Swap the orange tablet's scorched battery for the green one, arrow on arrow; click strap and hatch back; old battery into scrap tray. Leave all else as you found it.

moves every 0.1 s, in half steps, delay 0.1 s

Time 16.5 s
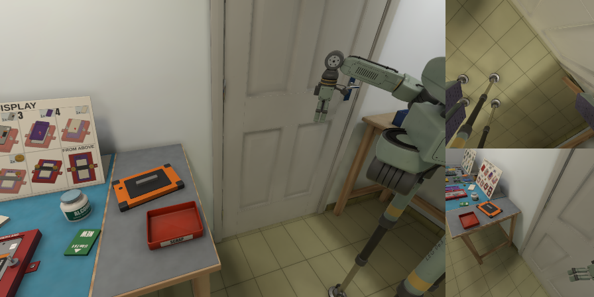C532 R618598480500600500541500591120e690564432

hold
B503502503
B510506510
B521511520
B532517530
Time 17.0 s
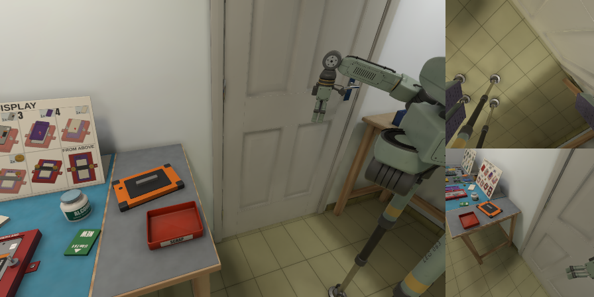C532 R613598478500600500539500592120e688564432

B541523538
B547527545
B553531551
B557533554
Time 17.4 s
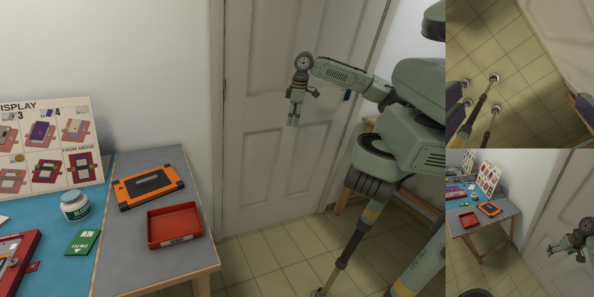C532 R584598469500600500530500595120e661564431

B558534555
B556534555
B555533554
B552530550
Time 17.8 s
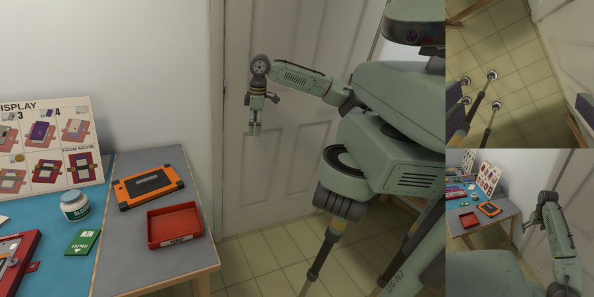C532 R538598448500600500515500599120e620564422

B545526543
B536521535
B527515526
B517509517
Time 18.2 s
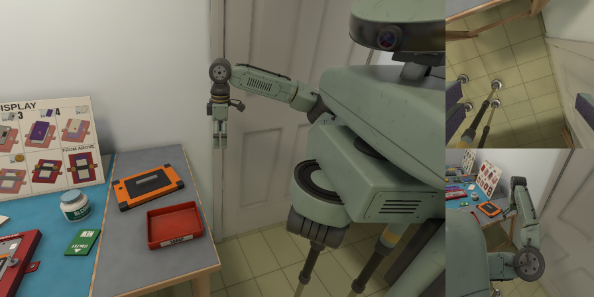C532 R503598425500600500501500600120e588564411

B507504507
hold
hold
hold
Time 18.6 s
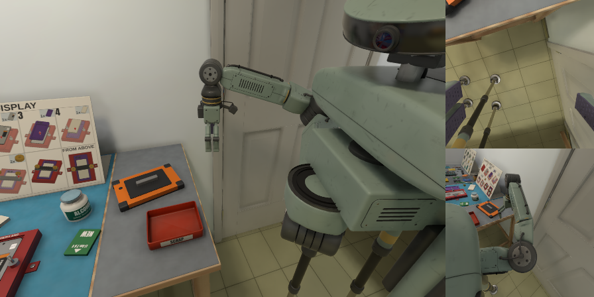C532 R496598419500600500498500600120e582564407

hold
hold
R474502485500492500460
R448502471500484500460
R426504458500478500460e432492517
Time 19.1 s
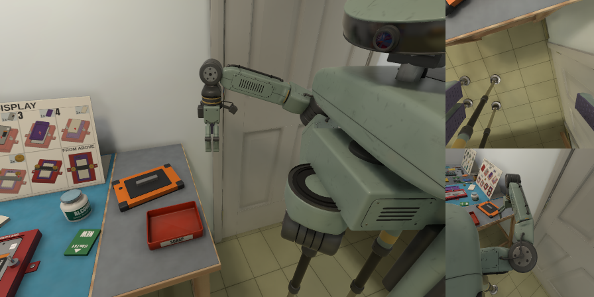C532 R495598419500600500496500600120e580564408

R417504453500476500460e424486513
R414504450500474500460
R413504449500472500460
R414504450501474502460
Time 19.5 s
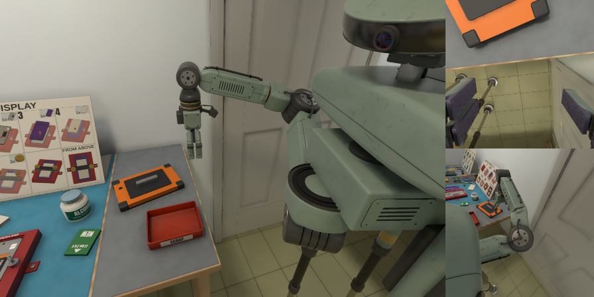C532 R478599409501600500479500598092e564562411

R411504450501474502460e413496501
R414506450500474500460e414494495
R415510452498474501500e414500493
R417518453498476501500e417506490
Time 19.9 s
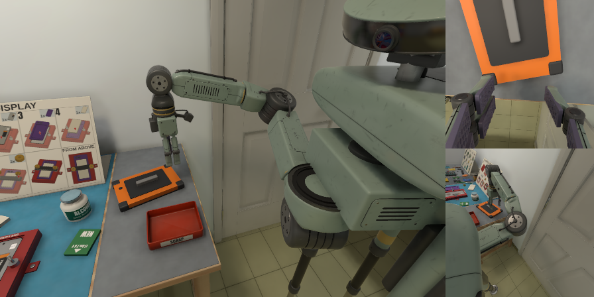C532 R462599400501600500463500593060e546561412

R428522460501480502500
R446526468501486502500
R464528481500492503500
R482520492
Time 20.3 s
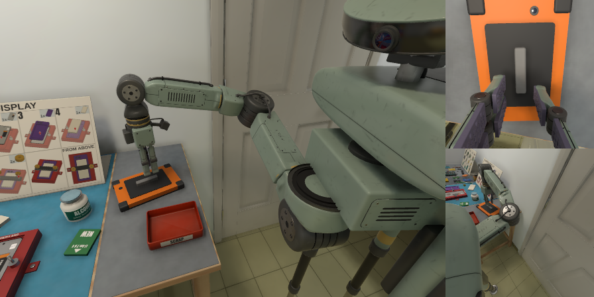C532 R444604389501600500447500585033e530563409

hold
R500500500500500500500
hold
hold
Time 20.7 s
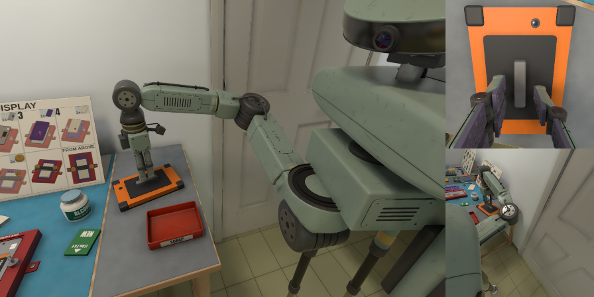C532 R442607388500600500446500584033e528565409

hold
hold
hold
R503500500
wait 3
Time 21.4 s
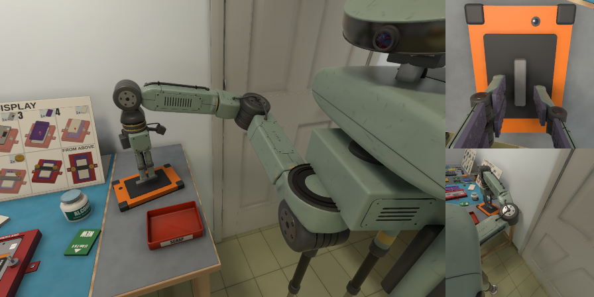C532 R443607388500600500446500584033e528565409

R498516501
R498530501
R500532500e504510505
R500526500
R500518500
